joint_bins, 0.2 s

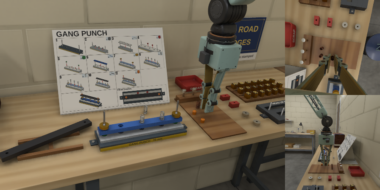R joints -7 46 99 0 35 -83, 831 105 52, 0 0 -100, -100 -1 0, 13. Torso joints 162. Camera 142 645 533, 81 -33 -48, -35 -94 6

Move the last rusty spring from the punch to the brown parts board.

128 130 128 128 126 128 0 128
